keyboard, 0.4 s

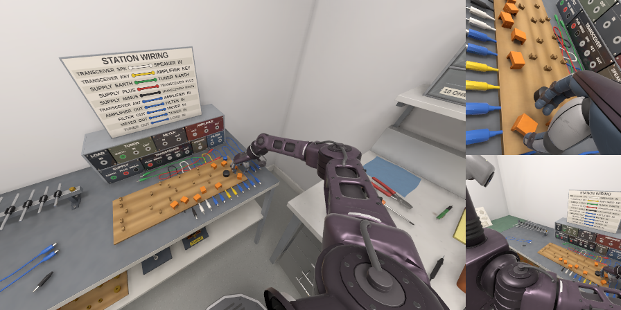R 33 549 490, 0 100 0, -99 0 16, 31, tips 13 17 105, 20 61 106, 6 61 106, -8 34 56, -18 33 50. Base. Head -28 42. Camera 1453, 0 67 74, 100 0 0

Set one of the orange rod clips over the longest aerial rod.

> f20 x8 thumb 0 6 0 index 0 -5 0 middle 0 -6 0
